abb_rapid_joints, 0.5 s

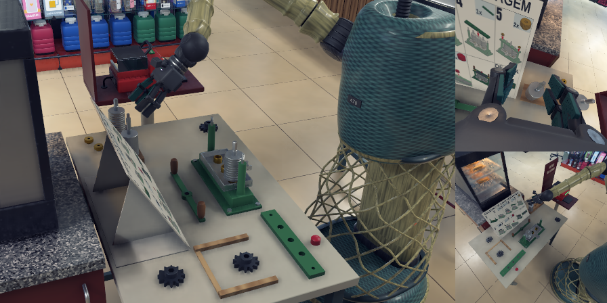R joints 133 42 44 113 62 55 89, 847 -243 212, 72 -12 -68, -16 -99 0, 63. Torso joints 542. Base. Camera 1485 1159 969, -48 -71 -51, -84 54 4
MoveAbsJ [132.5,42.2,44.3,112.7,62.0,54.9,89.3], vmax, fine, tool0;
g_MoveTo 63.1;
Set_torso [542.4];
Set_base [0.0,0.0,0.0];

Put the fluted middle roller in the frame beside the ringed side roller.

MoveAbsJ [131.7,44.4,42.6,109.6,61.6,52.4,86.0], vmax, fine, tool0;
g_MoveTo 65.9;
